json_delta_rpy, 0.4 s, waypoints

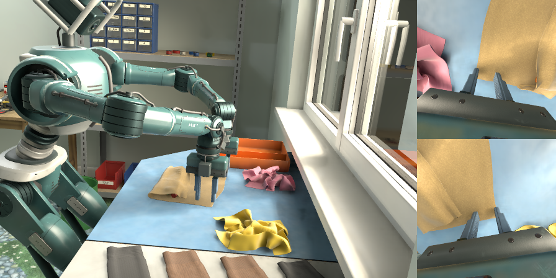R 480 -156 762, 0 1 -100, 99 -14 0, 35. L 509 50 761, 0 0 -100, -100 7 0, 35. Base. Camera 541 -1229 1242, -6 96 -28, 100 7 6

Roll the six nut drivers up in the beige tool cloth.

{"right": {"position": {"x": -1.8, "y": -3.4, "z": -6.7}}, "left": {"position": {"x": 0.6, "y": 0.8, "z": -6.0}, "rotation": {"roll": 0.0, "pitch": 0.0, "yaw": 0.1}}, "base": {"forward": -0.2, "left": 0.1, "turn_left": 0.0}}
